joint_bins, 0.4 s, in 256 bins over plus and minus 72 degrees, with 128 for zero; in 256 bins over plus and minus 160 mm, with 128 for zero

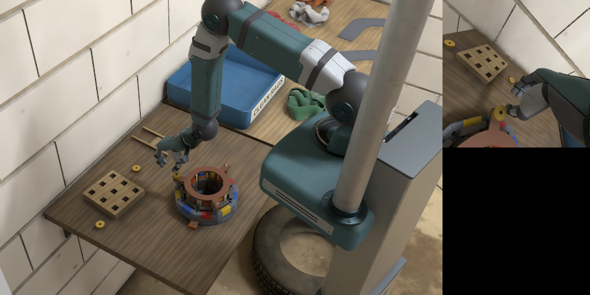R joints -10 70 110 -37 0, 534 100 104, 0 0 -100, 98 18 0, 28, tips 17 29 123, 24 72 125, 7 73 125. Torso joints 921. Base. Camera -300 812 1214, 48 -55 -68, -72 -70 5

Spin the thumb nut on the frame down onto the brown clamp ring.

124 128 136 120 129 103 128 123 128 128 128 128 128 128 128 128 128 128 128
